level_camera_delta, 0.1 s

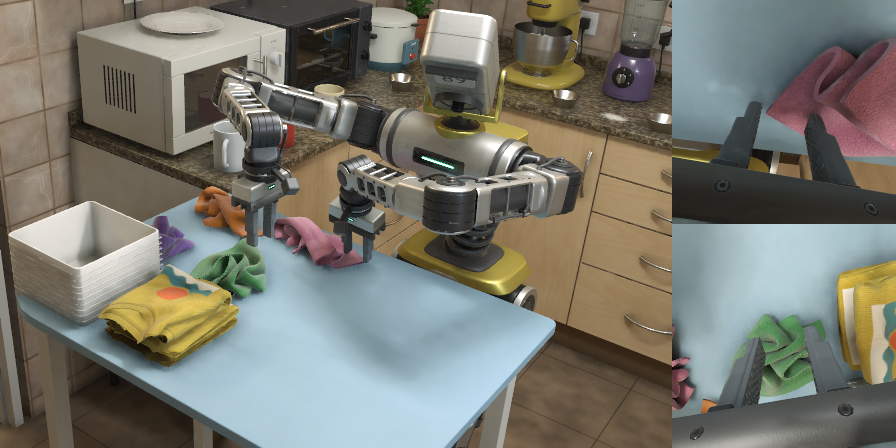R -95 755 1410, 0 100 1, -58 1 -81, 36. L 99 880 1591, 9 97 23, -81 -6 58, 40. Base. Camera 906, 3 46 89, 100 -6 0

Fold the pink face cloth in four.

L499502501501500501496 B500500500
